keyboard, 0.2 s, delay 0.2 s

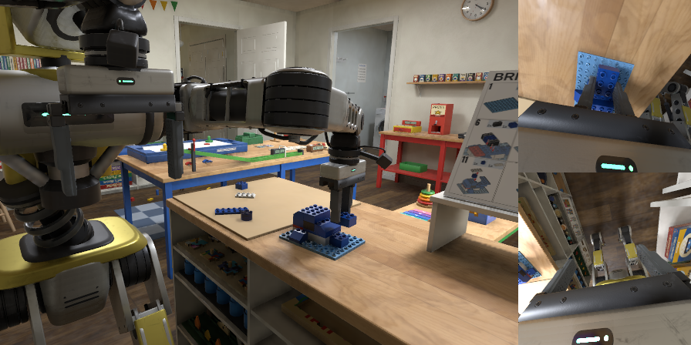R -155 96 386, 0 100 0, -78 0 -63, 110. L 185 265 717, 0 100 0, -71 0 -70, 30. Base. Camera 1144, 0 23 97, 100 -1 0

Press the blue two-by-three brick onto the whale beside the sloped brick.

L> d1 f6 s2 x30
